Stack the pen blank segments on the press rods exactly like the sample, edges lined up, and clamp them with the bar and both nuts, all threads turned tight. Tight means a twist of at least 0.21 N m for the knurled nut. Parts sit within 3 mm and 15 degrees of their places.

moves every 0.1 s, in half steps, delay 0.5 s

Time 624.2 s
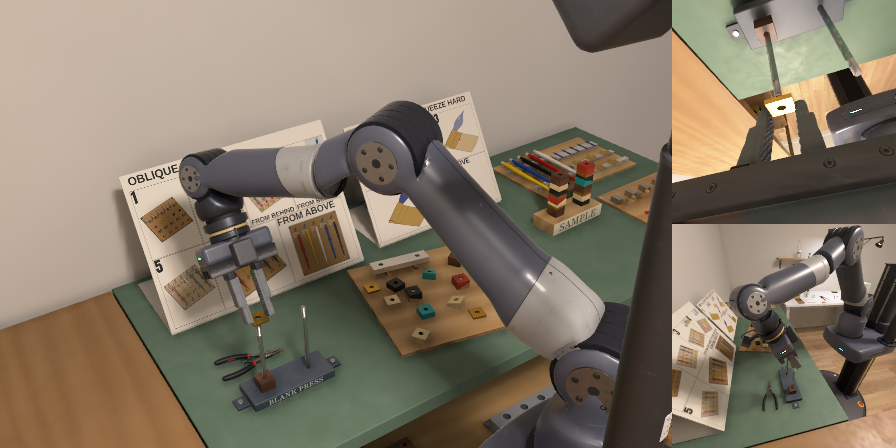C531 R461679476529585455585500553025e513600461

R504500499
R504504499
R504508499
R502514500
R502526500
R502540500
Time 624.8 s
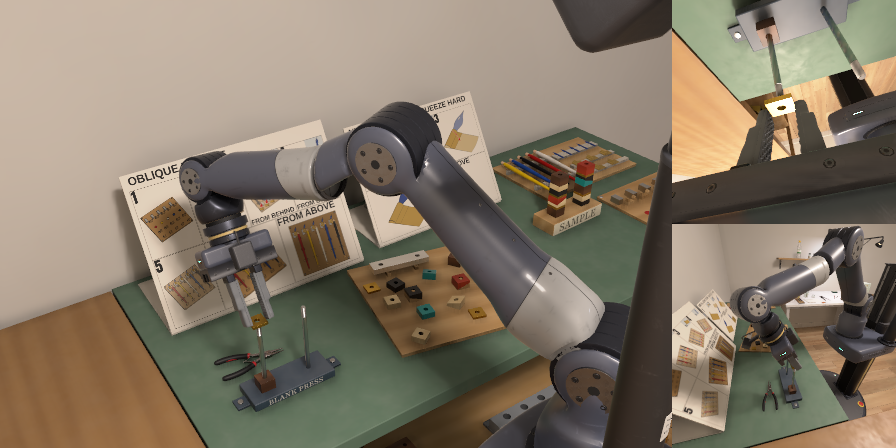C531 R461680476528585455585500553025e513600461

R502560500
R502578502
R502584500
R502574500
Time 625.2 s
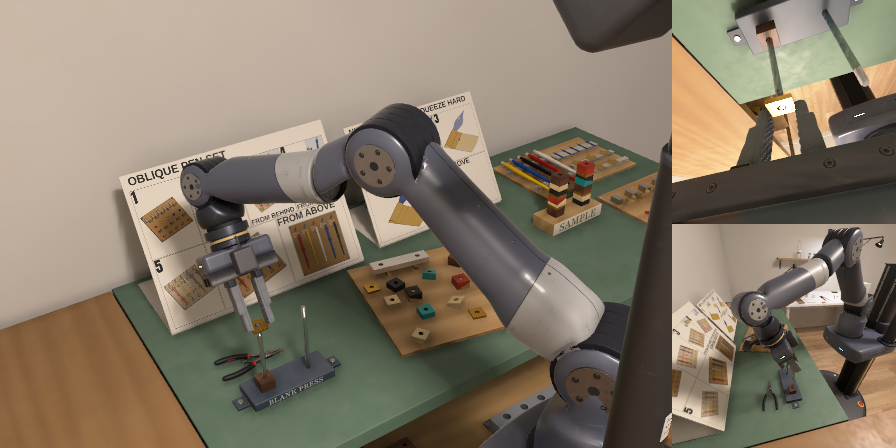C531 R461683476528585455585500553025e512601462

R502554500
R502532500
R502512500
hold
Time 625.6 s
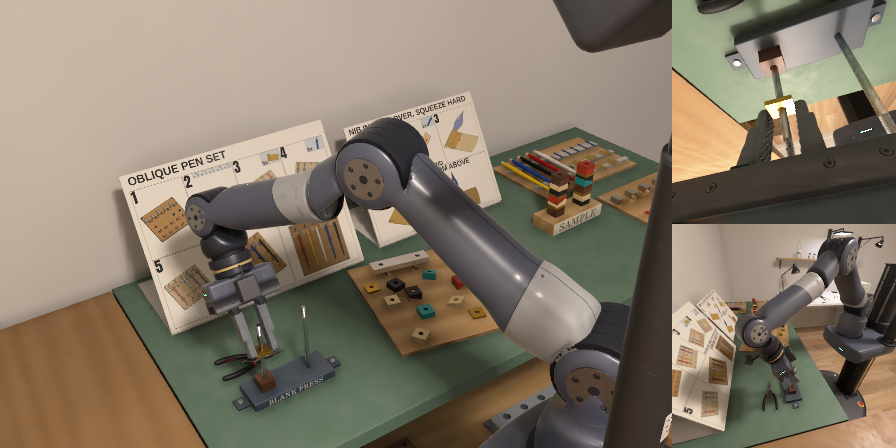C531 R461699476529585455585500553025e509608464

R502500500
hold
R502500500500500500510
R502500500500500500509
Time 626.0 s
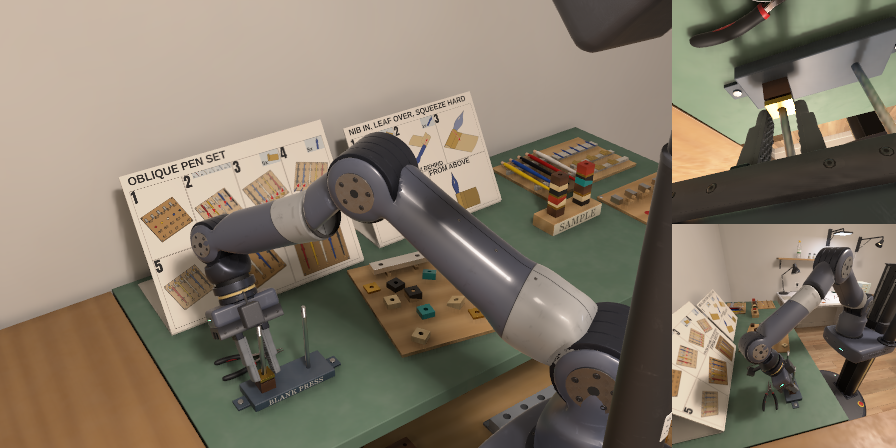C531 R461708476528585455585500553025e507612465

hold
hold
hold
hold
R493486516
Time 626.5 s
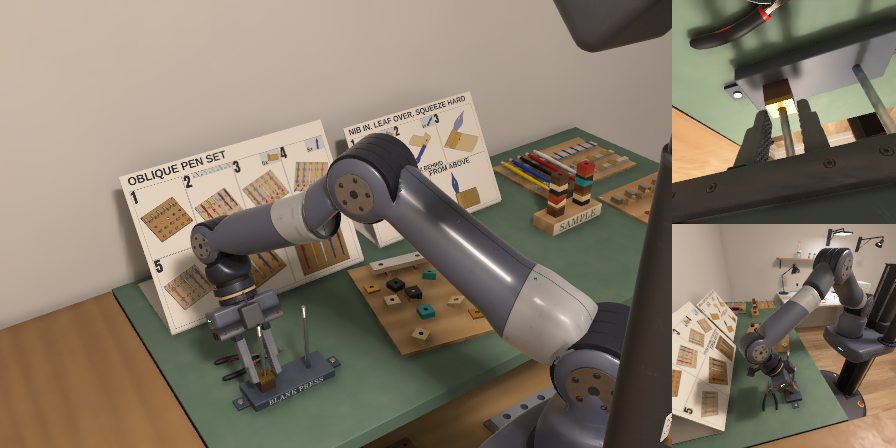C531 R461708476528585455585500553034e507612465

R488476535500502500500
R501474555500510500500
R524476567500518500500
R550484568500524500500
R571494561500528502500
R579498559500530502500
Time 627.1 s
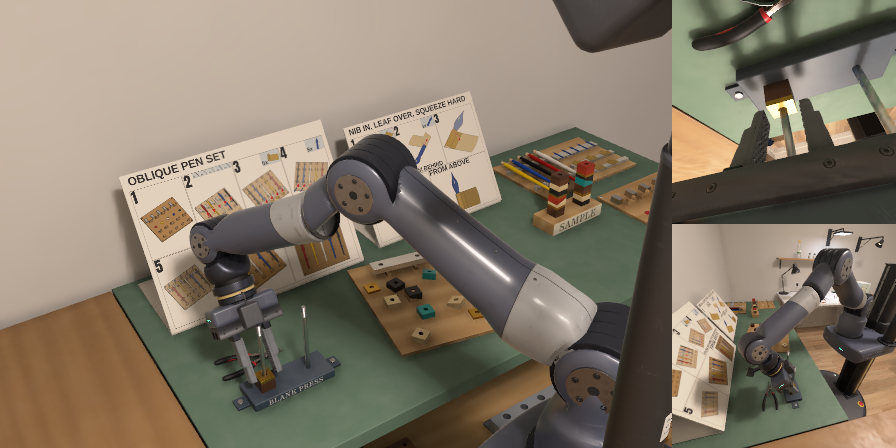C531 R460706478528585455585500553034e506614467

R579498559500530500500
R581498555500530500500
R586498550500532500500
R589498545500530500500
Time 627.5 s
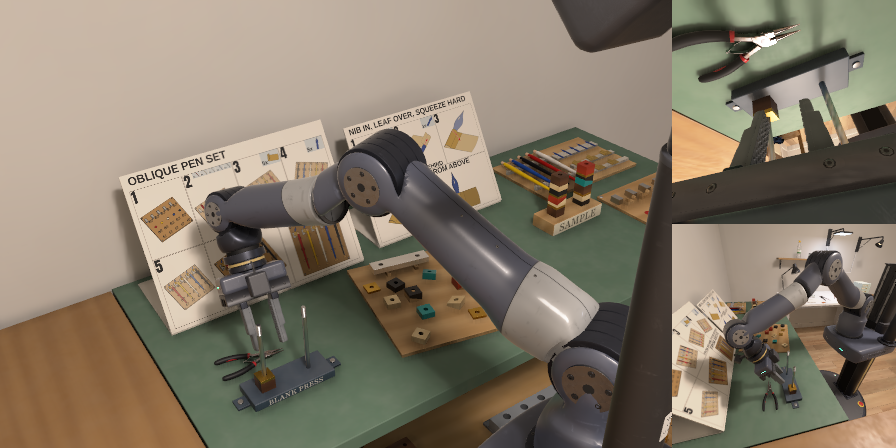C531 R467703492521585451592500540034e515611475

R590500541502530500497
R592500537502530498500
R593500535500530498500
R593500531500530500500
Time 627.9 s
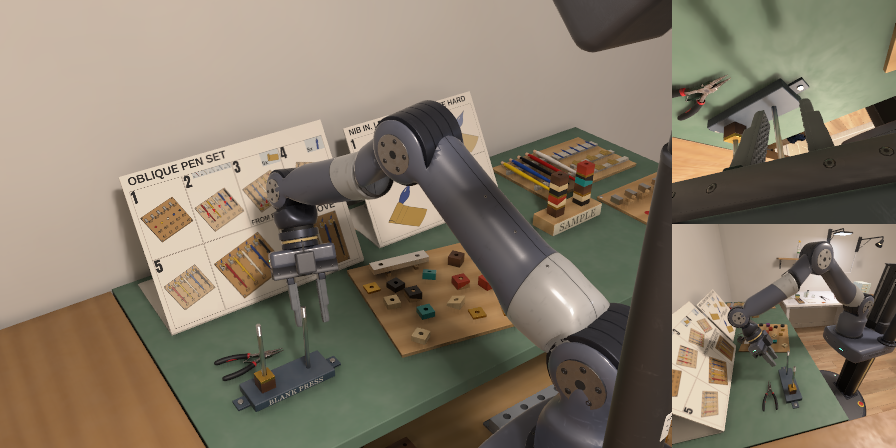C531 R484702505509585448599501517034e528605483

R595500530500530500500
R595500530500530500500
R593500531500530500500
R595500530500530500500
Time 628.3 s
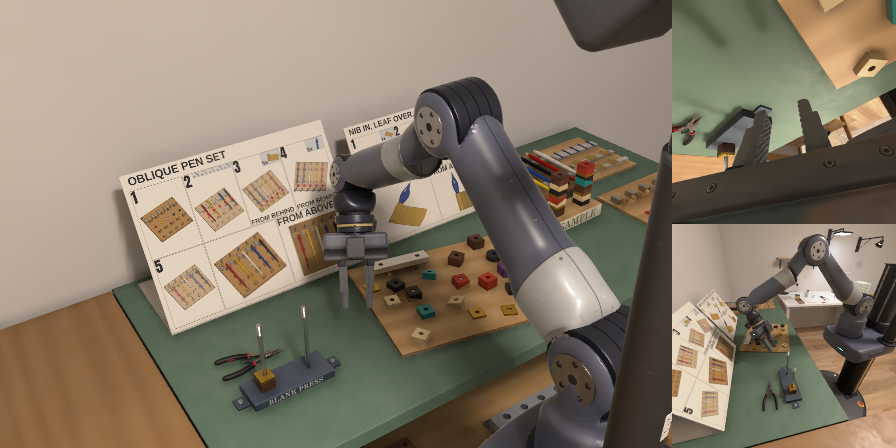C531 R502703514498585447600500496031e538601486

R588500529502528498500
R573500524502522498500
R551500515500514500500
R525500506500508500500
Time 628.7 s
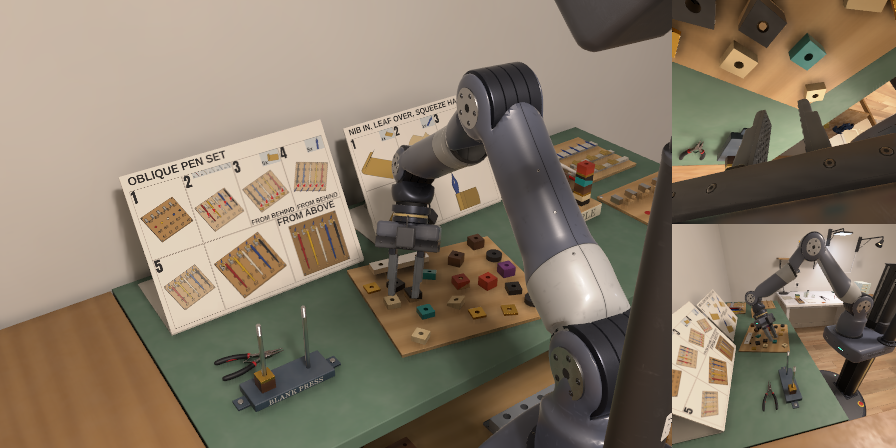C531 R525703522484585449595500470031e556597491

hold
R500498498
hold
hold
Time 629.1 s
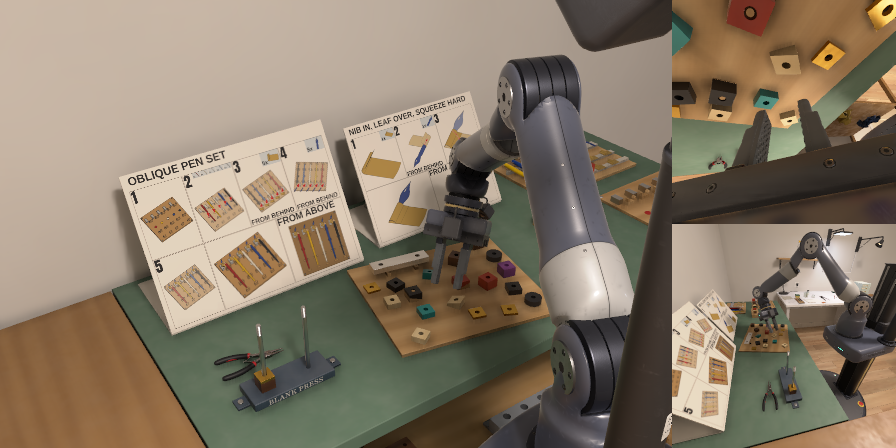C531 R541703528475585453588500453031e565597492

hold
hold
R500500498
hold
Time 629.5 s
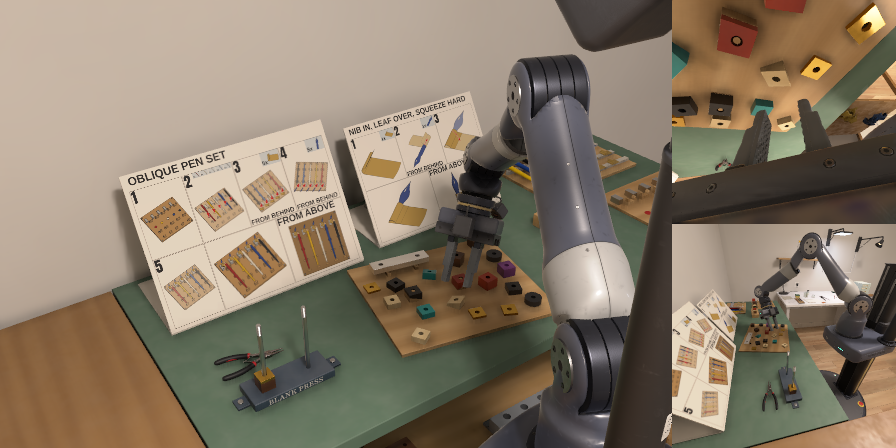C531 R544703529474585454587500450031e567597492

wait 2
R500512500
R500528500
R500540500
R502544500
R502534500
R502520500
R500508500
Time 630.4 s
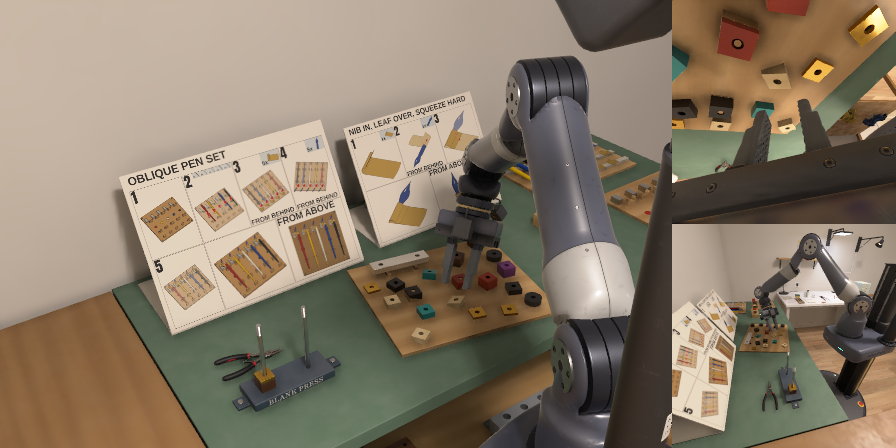C531 R544705529474585454587500450031e567597493

hold
R500498498500498500500
R502498498500498500469
hold
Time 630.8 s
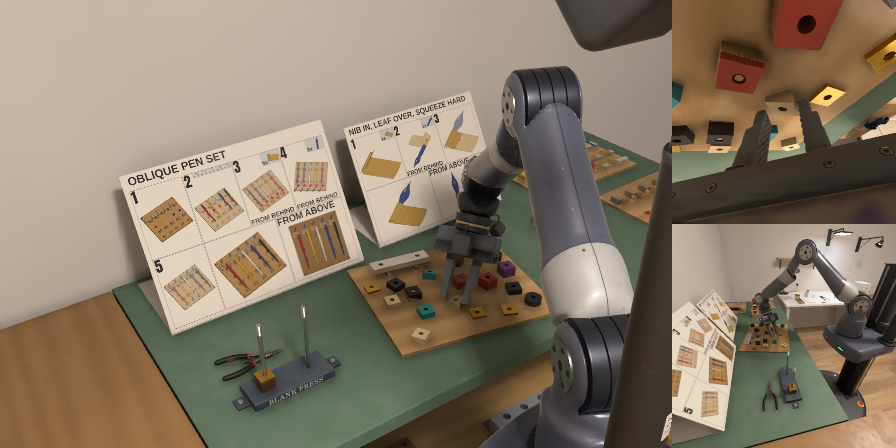C531 R544714529474585454587500450031e567603497

hold
hold
hold
hold
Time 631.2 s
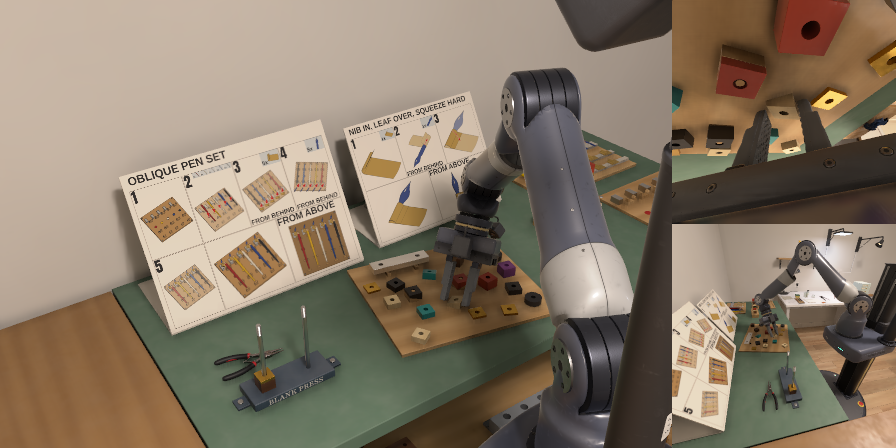C531 R544714529474585454587500451026e567603498

R500480498
R495460495
R477446482500492500500
R454442467500482500500
R438448456500476500500
R429460453500474500500
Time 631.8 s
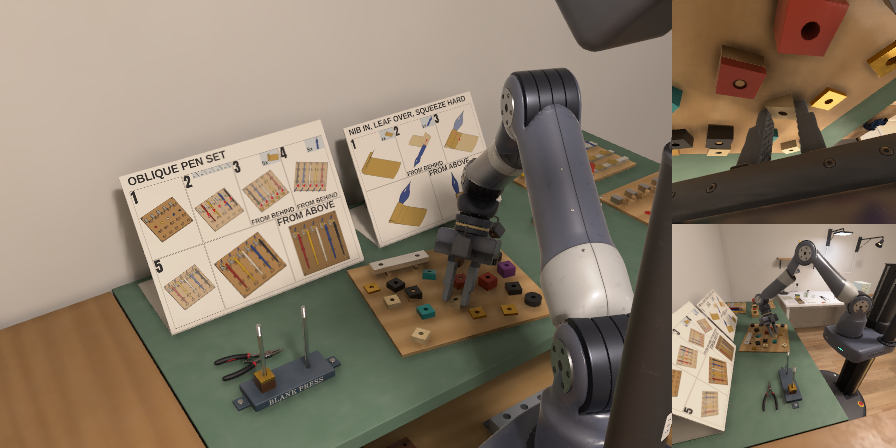C531 R544714529474585454587500451025e567602497

R427464452498472500500
R426462450498472500500
R426462450500474500500
R427464452500474502500
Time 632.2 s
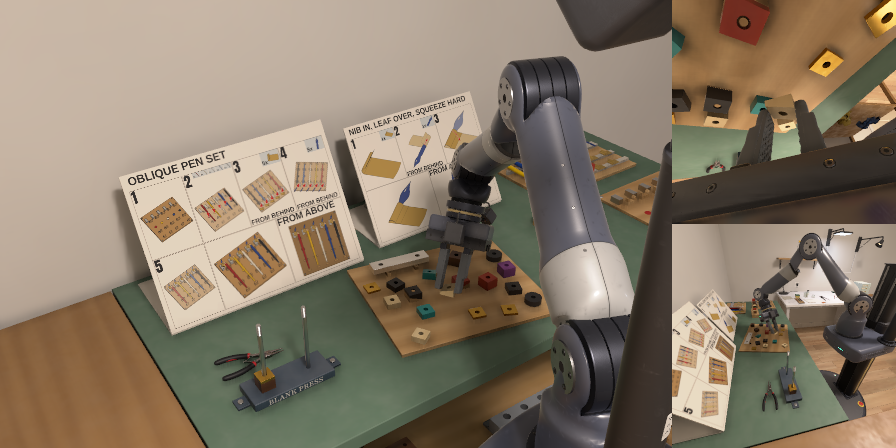C531 R537702524479585452591500459025e561594489

R427464452498472502500
R429462452498472500500
R429462452500472500500
R427462452500474500500
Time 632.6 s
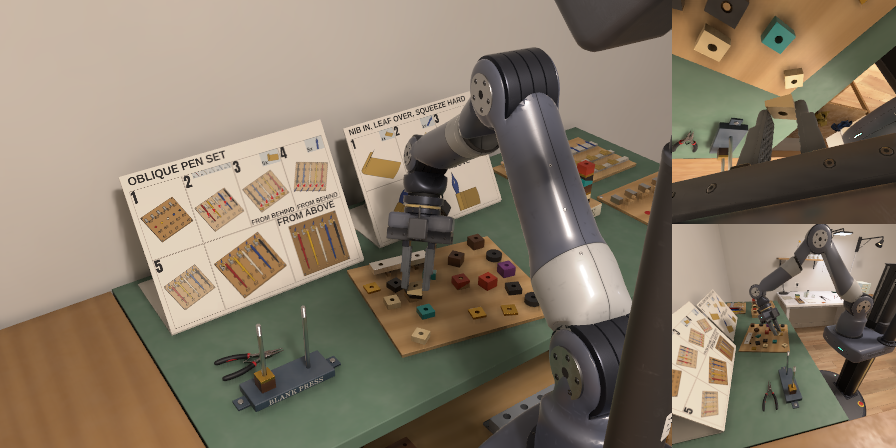C531 R522695515488585448597499477025e553591484

R427464452500474500500
R425464452498472502500
R425466452498472502500
R425472452500472500500
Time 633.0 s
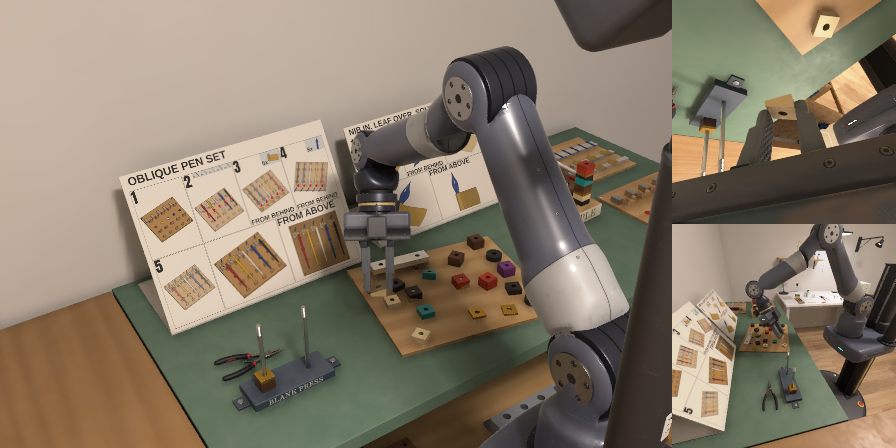C531 R506687504499585447600500498025e543588476

R425478452500472500500
R423486453500472500500
R423496453498472500500
R431506455498474500500
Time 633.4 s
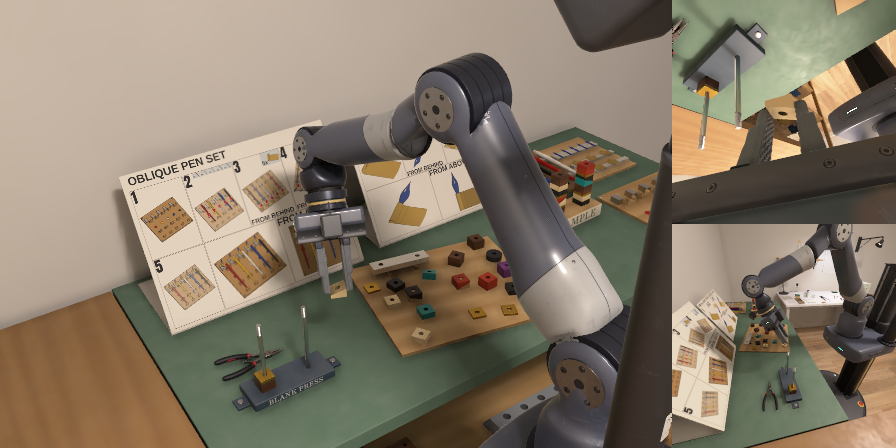C531 R489679494510585448598500519025e534588469

R454520469500482502500
R481528487500492502500
R497518496
hold
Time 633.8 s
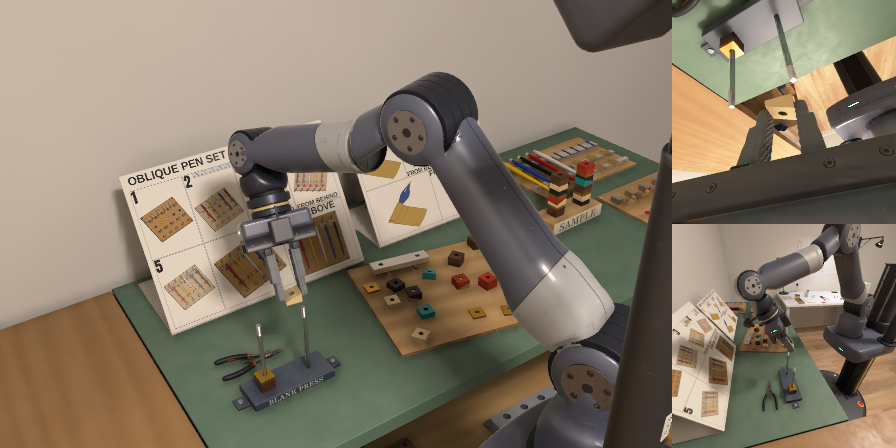C531 R472674483522585452591499540025e522593464

R502498500
hold
hold
R504500499
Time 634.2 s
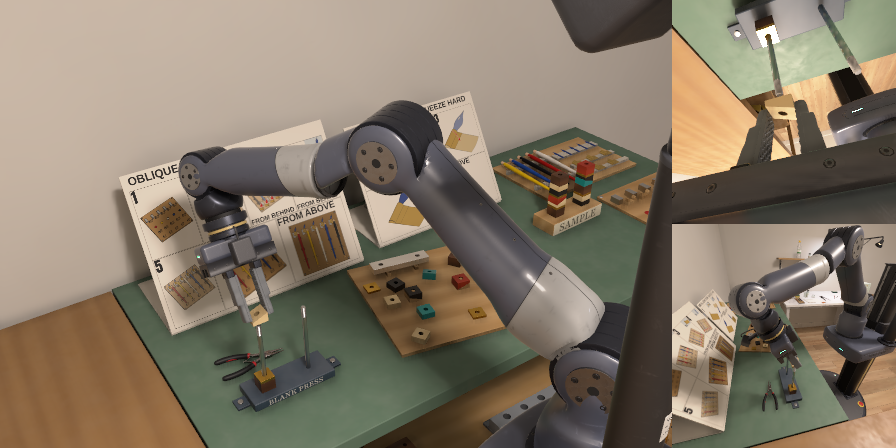C531 R461679476528585455585500553025e513600461

R504504501
R504508501
R504514499
R504526499
R504548499
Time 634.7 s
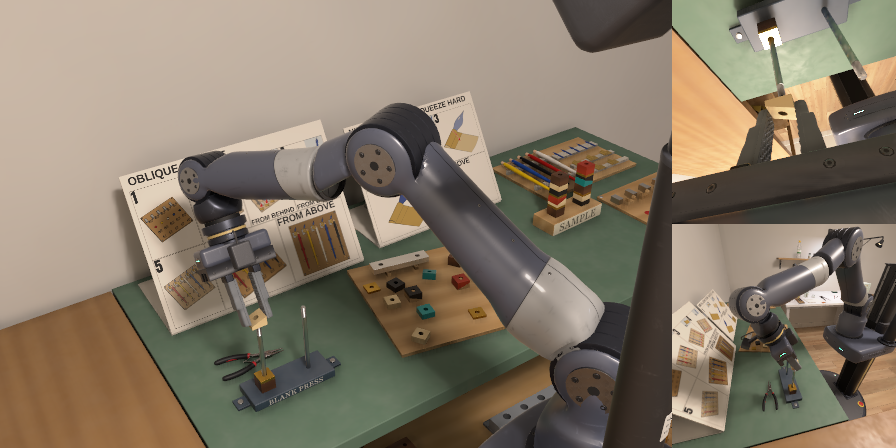C531 R461679476528585455585500553025e513600461

R502568500
R500572500
R500578500
R500572500
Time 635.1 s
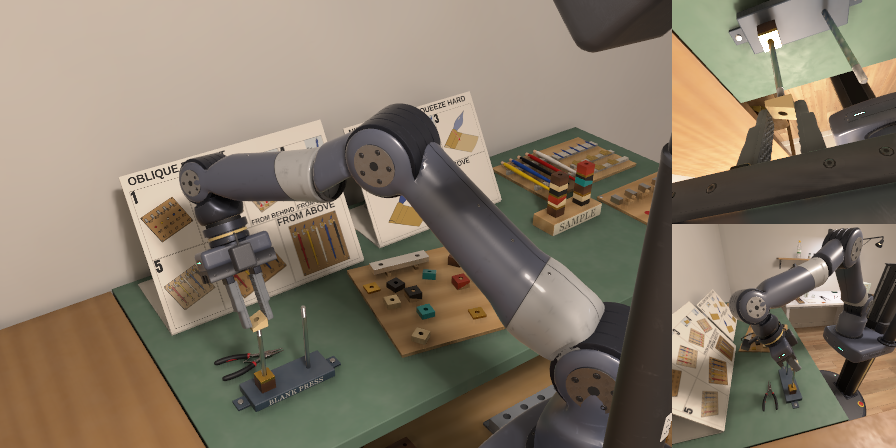C531 R461680476528585455585500553025e513601462

R500552500
R500530500
R500514500
hold
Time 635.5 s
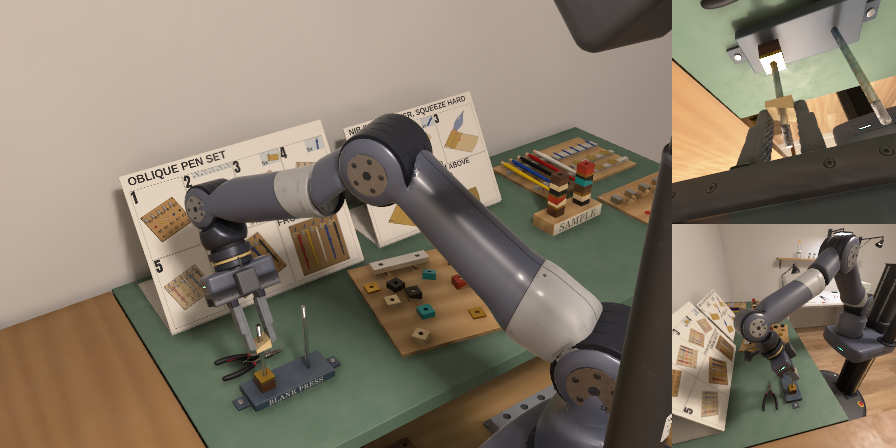C531 R461696476528585455585500553025e509608464

hold
R500500500500500500511
hold
hold
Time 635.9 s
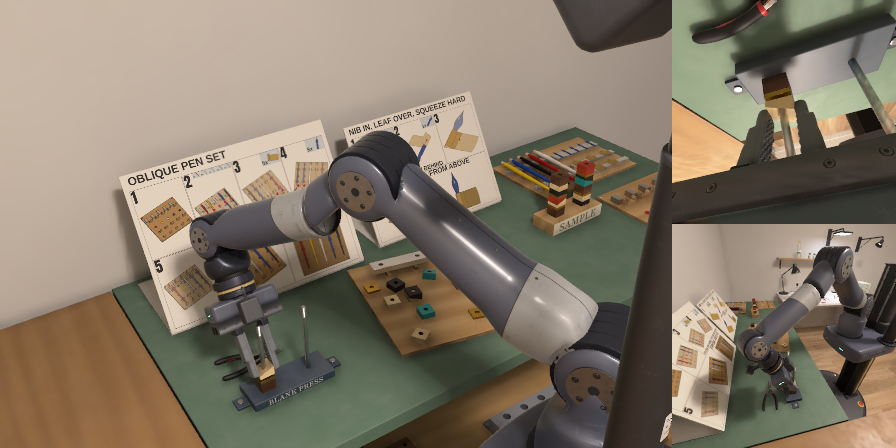C531 R461706476528585455585500553025e507612465

hold
R504496499
hold
hold
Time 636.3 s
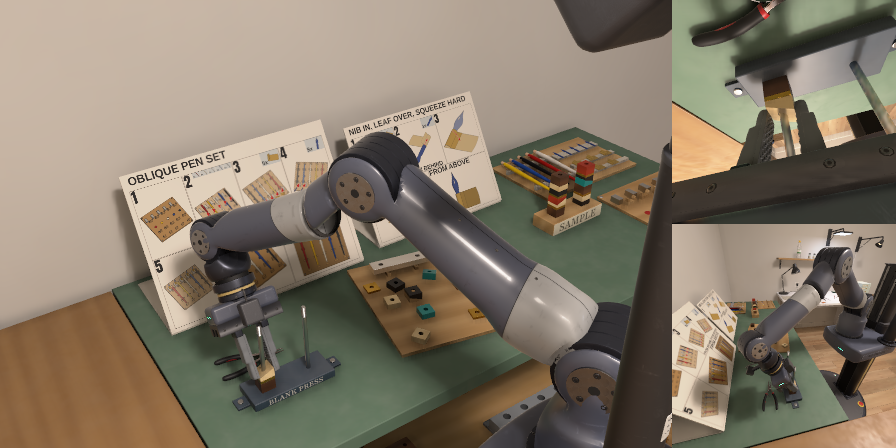C531 R461707476528585455585500553031e507612465

hold
hold
hold
R504498501
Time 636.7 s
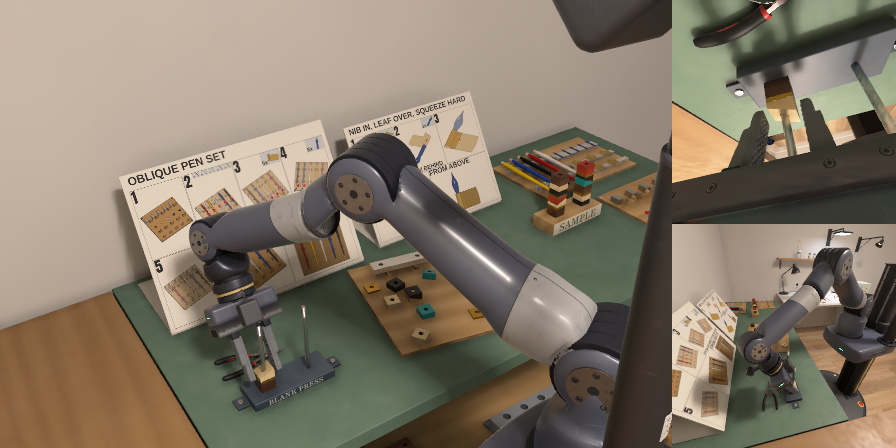C531 R461707476528585455585500553036e507612465

hold
R504498499
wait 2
R496484513
R489470528
R496460549
R515460562500502500500
R547476563500504502500
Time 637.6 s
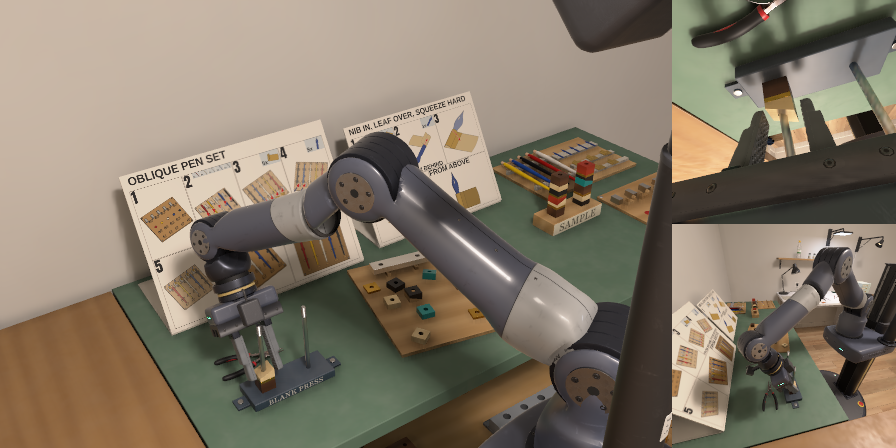C531 R461707476528585455585500553036e507612465

R574494554500506500500
R588500552500506500500
R588504552500504500500
R588504552500504500500
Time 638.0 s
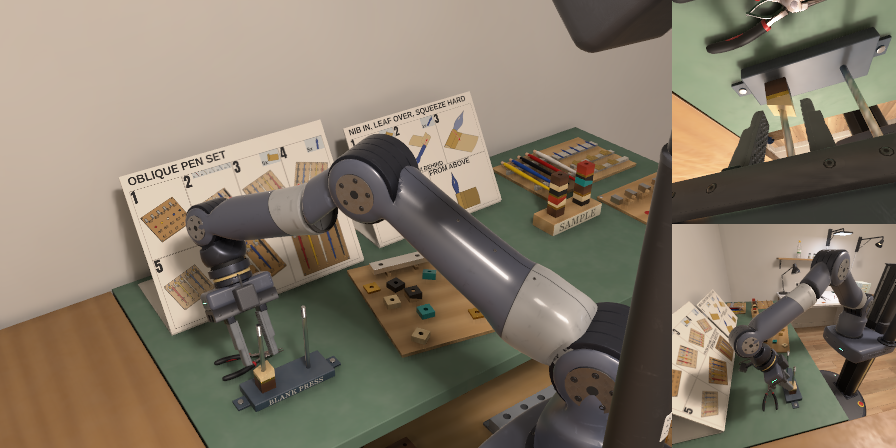C531 R460700484528585455585500553036e508614470

R588504552500506500500
R588504552502506500500
R586502552502506500500
R586502552500506500500
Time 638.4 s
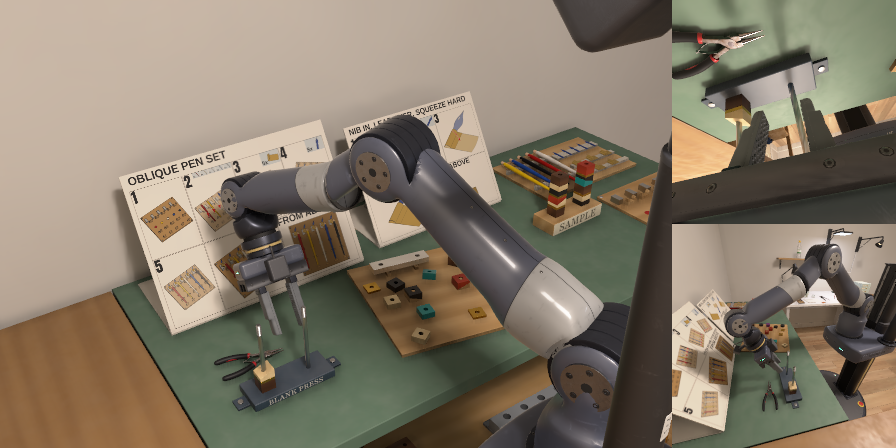C531 R476699497526585454587500549036e518607476

R586504552500504498500
R586504550500504498500
R588504552500506500497
R586504550500506500500
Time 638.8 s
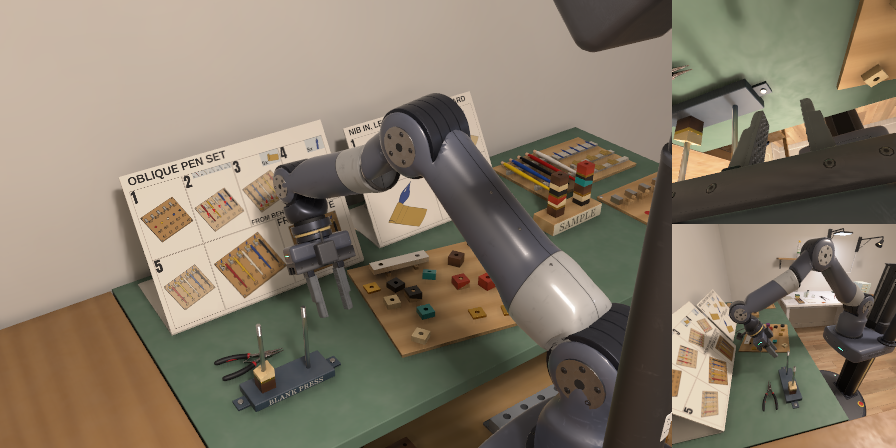C531 R492700507524585453589500546036e526605481

R586504550502504500500
R586504552502504500500
R586502552500506500500
R584502550500506500500
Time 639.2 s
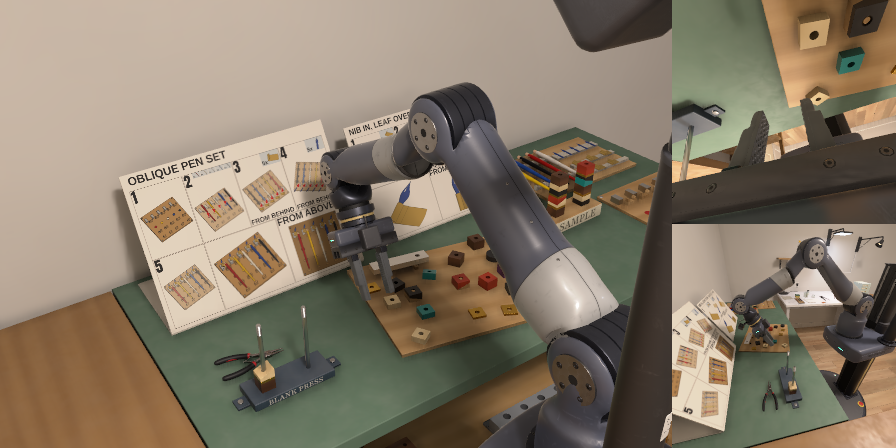C531 R511701519522585452591500542036e536604488

R579504547502504498500
R565502537502504498500
R547502526
R524500512
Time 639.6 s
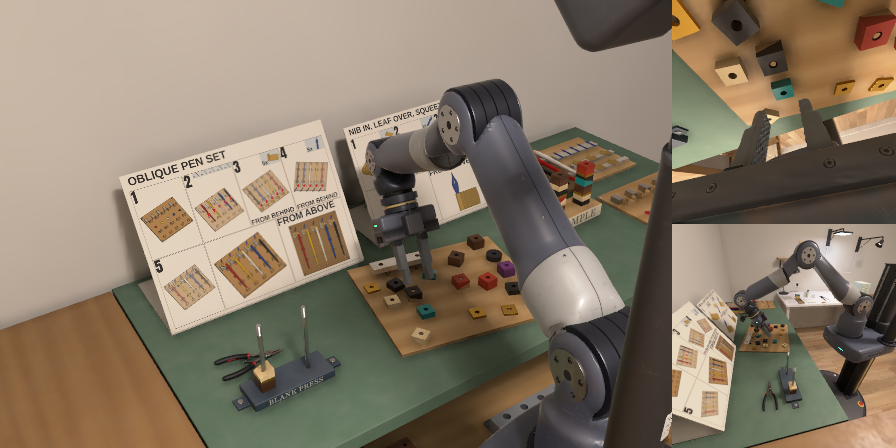C531 R532702533520585451593500538033e549607496

hold
R500498498500500500500
hold
R502500498
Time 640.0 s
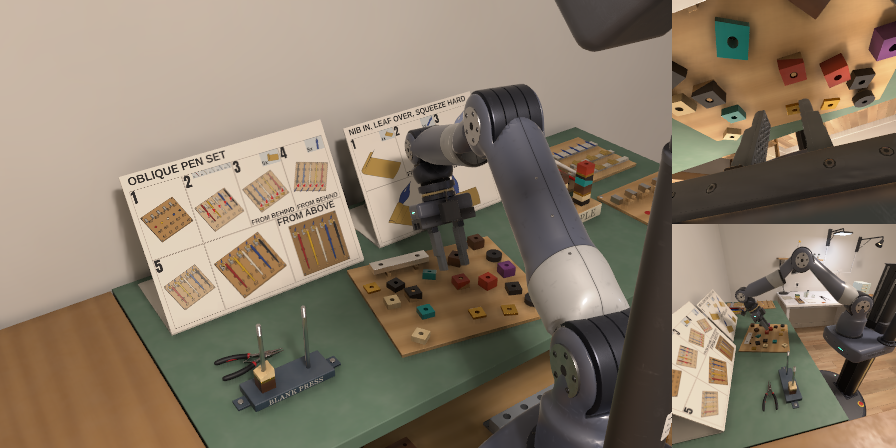C531 R547703542518585450594500534033e555610500

R502510498
R499522496
R499530496
R500532498
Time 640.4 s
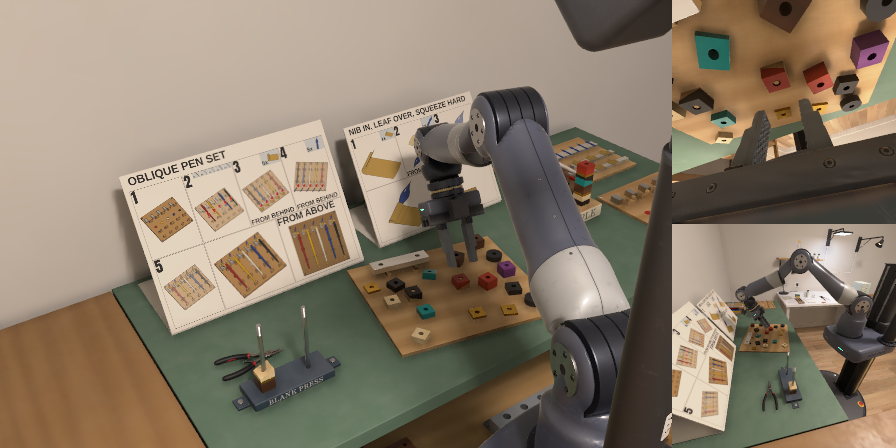C531 R550703544518585450594500534033e557611501

R502526498
R502516498
R502506498
hold
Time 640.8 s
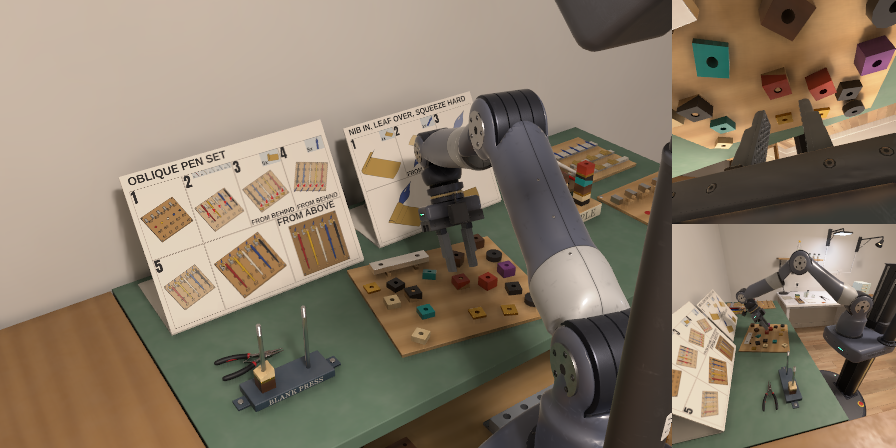C531 R550707543518585450594500534033e557613502

hold
R500498500500500500467
hold
hold
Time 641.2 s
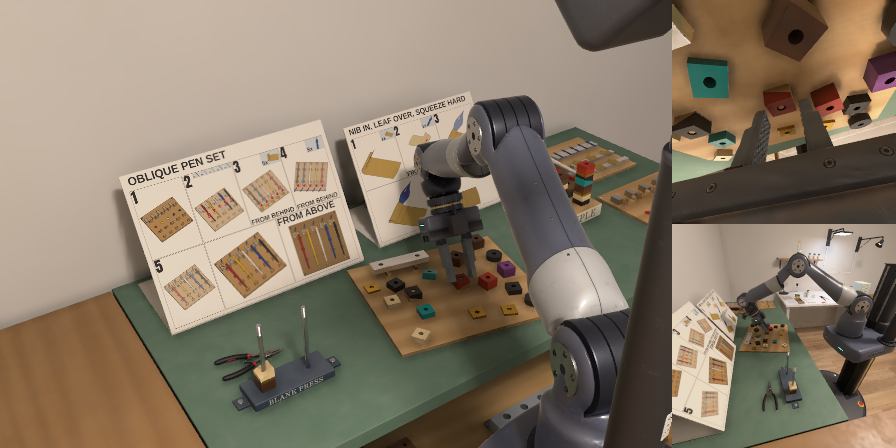C531 R550712543518585450594500534033e556615503

R502498498
hold
hold
hold
hold
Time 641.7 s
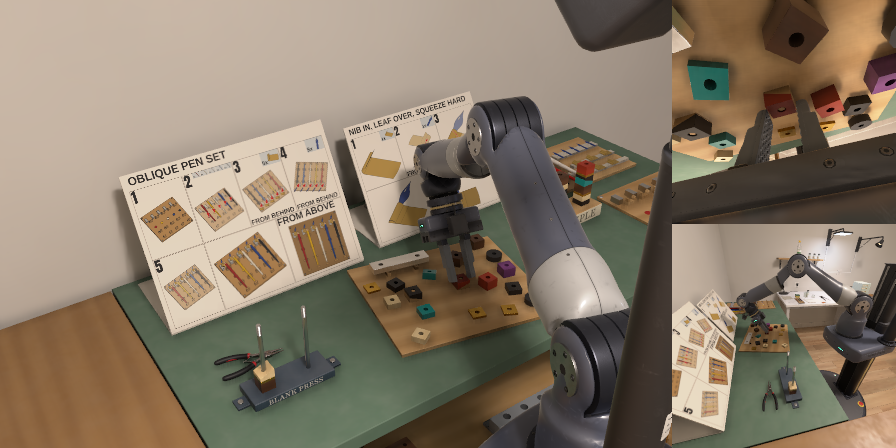C531 R550712543518585450594500534025e556616503

R500498498
R499498496
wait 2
R500480498
R497458494
R478442479
R457440465500498500500
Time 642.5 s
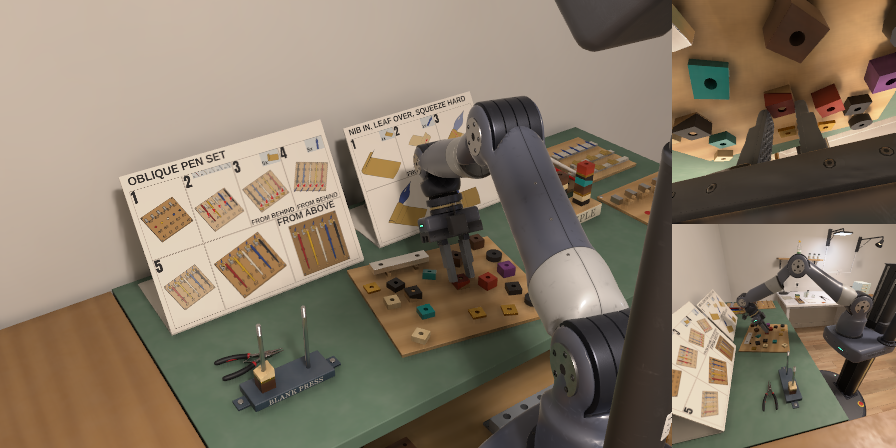C531 R550712543518585450594500534025e556615503

R441446455500494500500
R434454449500494500500
R432456445500496500500
R430456445500496500500
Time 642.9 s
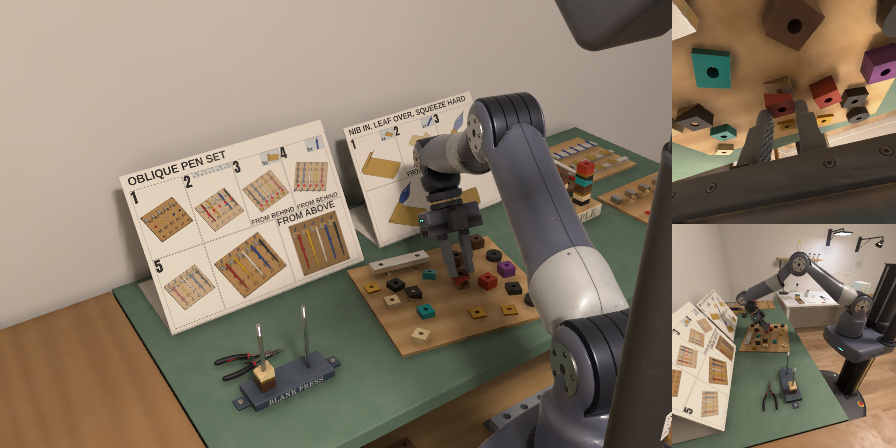C531 R549707543518585450594500534025e556613502

R430456445498496500500
R430458445498496502500
R432458447500496502500
R432458445500496500500
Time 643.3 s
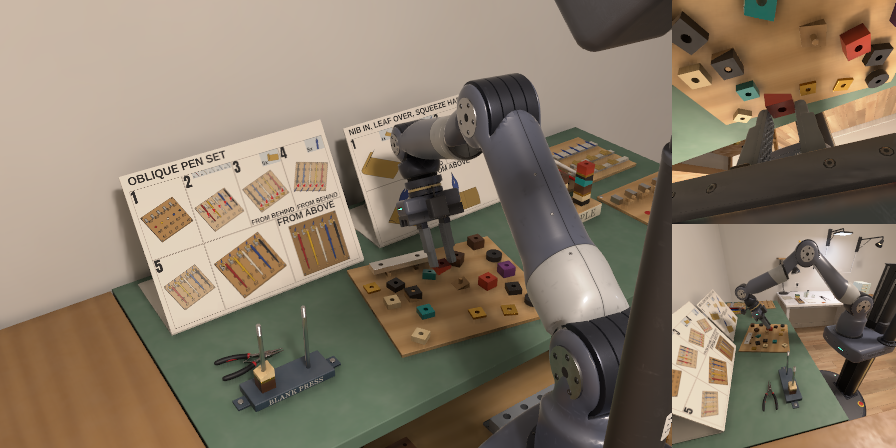C531 R537696534520585451593499537025e551603494

R432458445500496500500
R432462447498496500500
R430466445498494500500
R427472444500494502500
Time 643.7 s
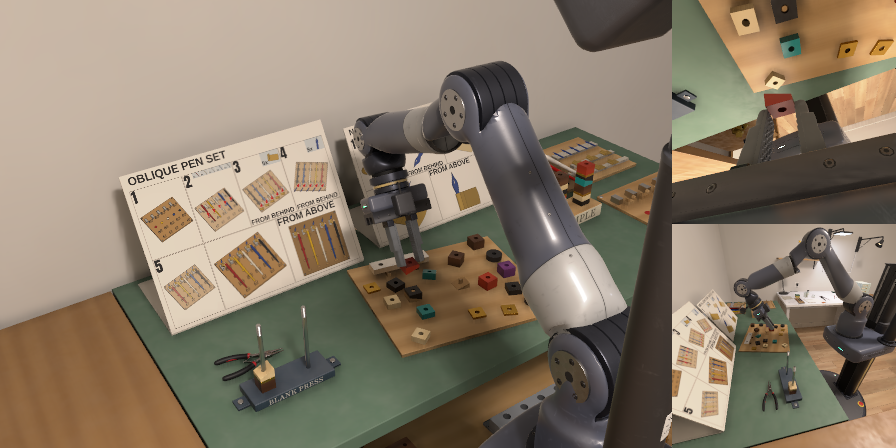C531 R521686522522585452592500540025e544595484

R425478442500496502500
R425484442500496500500
R425490442500494500500
R425496442498494500500
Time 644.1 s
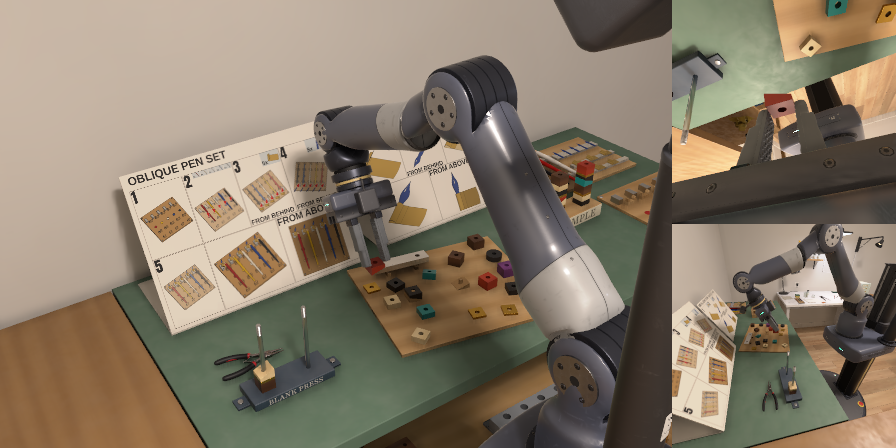C531 R504677508524585452590499544025e536591474

R425500440498496502500
R425502442500496502500
R427502444500496500500
R432506447500496500500
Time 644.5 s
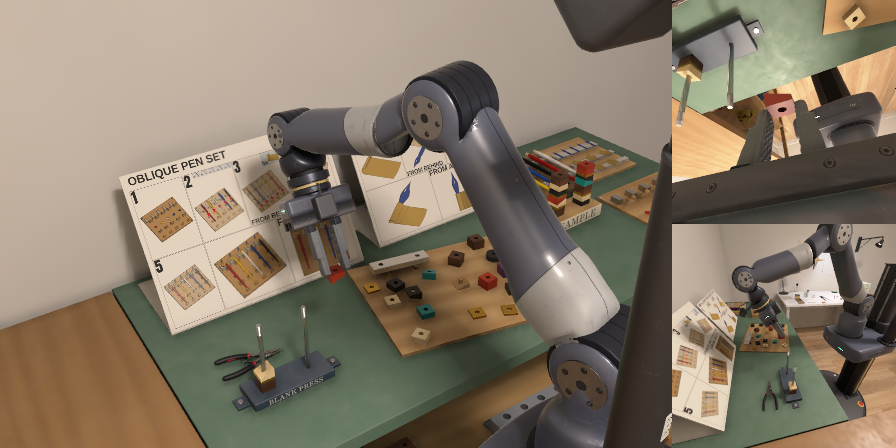C531 R487672496526585454588499548025e528591467

R455518465
R481526485498498502500
R497518496
hold
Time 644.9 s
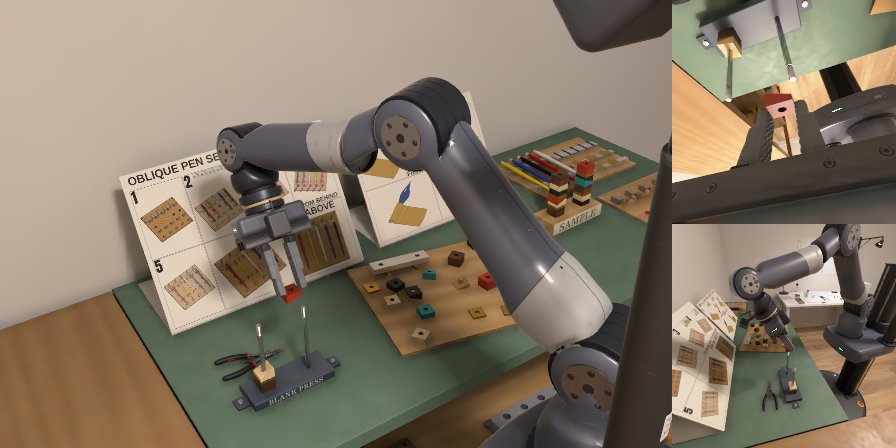C531 R470673483528585455586499551025e518596462

hold
hold
hold
hold
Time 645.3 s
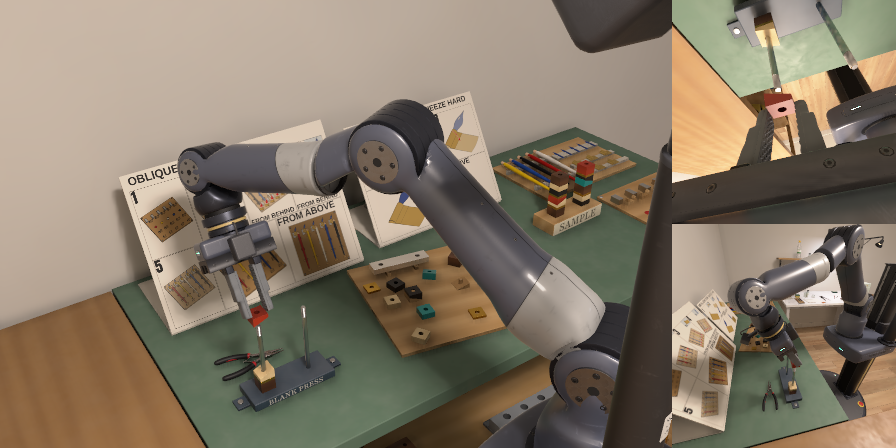C531 R461676476528585455585500553025e514600461

hold
R504498501
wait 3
R504504499
R504508499
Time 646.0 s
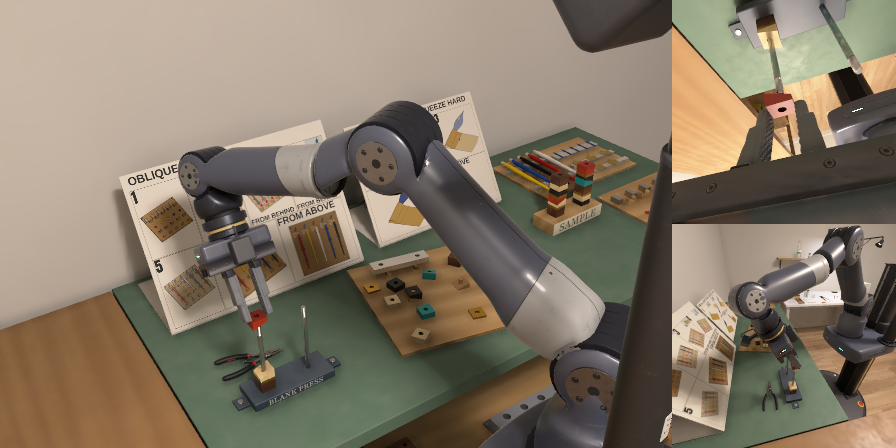C531 R461677476528585455585500553025e514600461

R502512500
R502516500
R504522499
R504532499
R502552500
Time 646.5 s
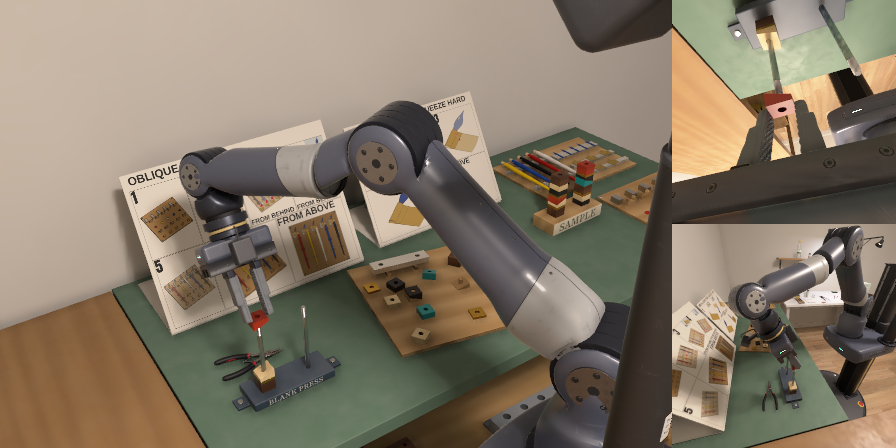C531 R461678476528585455585500553025e514600461

R502566500
R502568500
R502562500
R502544500
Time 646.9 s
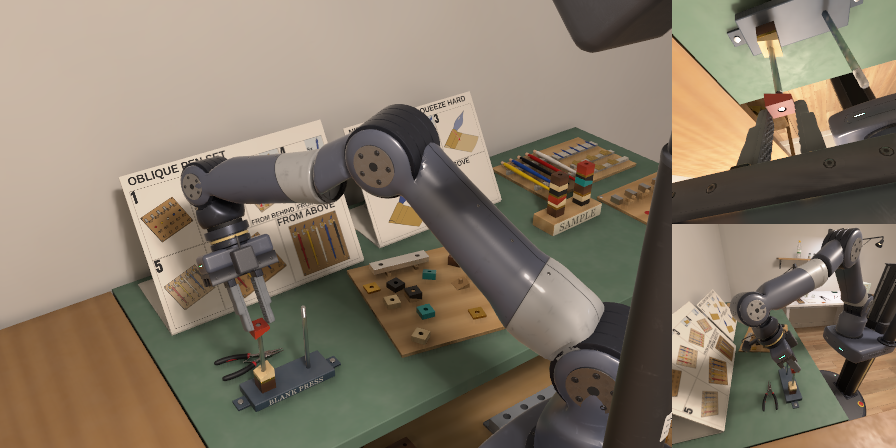C531 R461683476528585455585500553025e513601462

R502526500
R504512499
hold
hold
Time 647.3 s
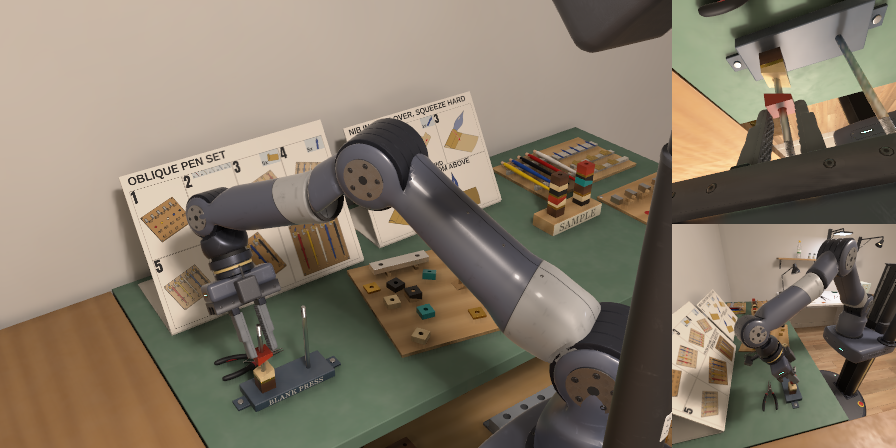C531 R461697476528584455585500553025e510607464

R502500500502500500511
hold
hold
hold
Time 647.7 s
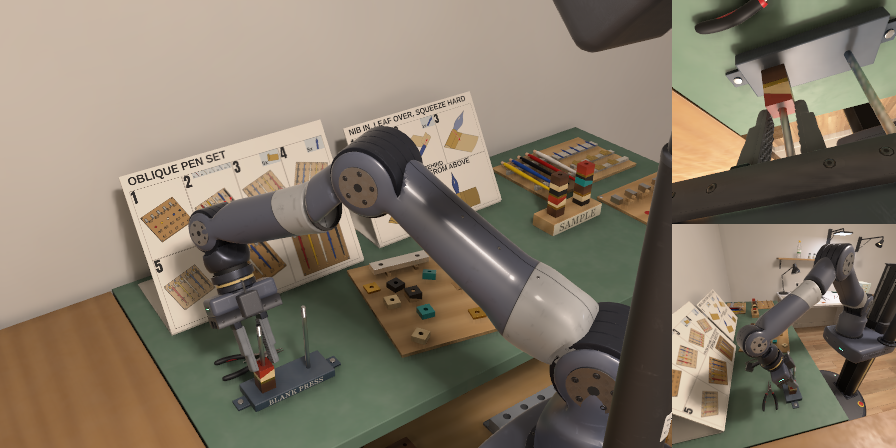C531 R461702476528585455585500553025e508610465

hold
hold
R495488515
R487478533500498500500
R497470553500488500500
